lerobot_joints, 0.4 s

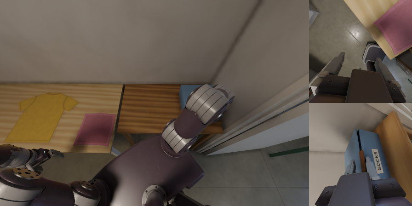R joints 84 30 82 93 -4 -91 65, 111 -517 123, 16 -90 -41, -45 30 -84, 33. L joints 34 31 15 114 1 20 -31, 347 378 183, 0 -1 -100, 7 -100 1, 94. Torso joints 785. Base. Head -33 58. Camera -1 -38 866, 44 -29 -85, -54 -84 0
{"right_j1.pos": 83.6, "right_j2.pos": 29.7, "right_j3.pos": 82.5, "right_j4.pos": 93.1, "right_j5.pos": -3.5, "right_j6.pos": -91.2, "right_j7.pos": 65.4, "right_grip.pos": 35, "left_j1.pos": 33.7, "left_j2.pos": 31.2, "left_j3.pos": 14.7, "left_j4.pos": 114.4, "left_j5.pos": 1.4, "left_j6.pos": 20.0, "left_j7.pos": -31.0, "left_grip.pos": 100, "t1.pos": 784.7, "forward.pos": 0.0, "left.pos": 0.0, "turn_left.pos": 0.0, "pan.pos": -33.0, "tilt.pos": 58.0}

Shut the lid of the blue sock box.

{"right_j1.pos": 83.7, "right_j2.pos": 31.1, "right_j3.pos": 82.7, "right_j4.pos": 91.6, "right_j5.pos": -3.6, "right_j6.pos": -91.4, "right_j7.pos": 65.3, "right_grip.pos": 35, "left_j1.pos": 33.7, "left_j2.pos": 31.2, "left_j3.pos": 14.7, "left_j4.pos": 114.4, "left_j5.pos": 1.4, "left_j6.pos": 20.0, "left_j7.pos": -31.0, "left_grip.pos": 100, "t1.pos": 784.7, "forward.pos": 0.1, "left.pos": -0.1, "turn_left.pos": 0.0, "pan.pos": -33.0, "tilt.pos": 58.0}
